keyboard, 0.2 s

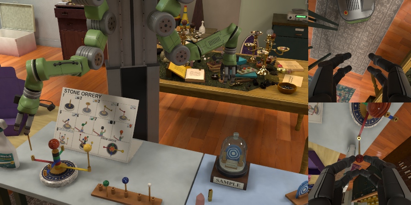R -498 636 1005, -37 93 -6, 17 0 -99, 16, tips 18 -16 146, 18 16 146, -18 7 143, -18 -6 143. L 383 653 1515, 0 100 0, -2 0 100, 40, tips 18 28 147, 18 -28 147, -18 -28 147, -18 28 146. Base. Camera 847, 0 46 89, 100 0 0

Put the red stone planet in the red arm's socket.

R> a2 f16 w1 x15 L> x1
